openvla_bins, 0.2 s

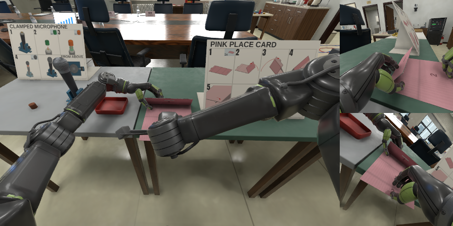R -14 74 501, 1 58 82, 4 -82 58, 17, tips 15 30 125, 21 62 125, 4 62 125, -12 62 122, -28 64 109. L -65 -44 625, 59 78 19, -77 62 -16, 42, tips 17 -19 124, 21 -76 126, 4 -77 125, -12 -73 122, -28 -75 109. Base. Camera 1187, 0 -75 -67

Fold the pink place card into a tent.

128 128 129 129 128 128 39 128 128 128 128 128 128 128 128 128 128 128 128 128 128 128 128 128 128 128 128 128 90 128 126 128 128 130 127 128 129 128 128 129 128 128 129 128 128 128 128
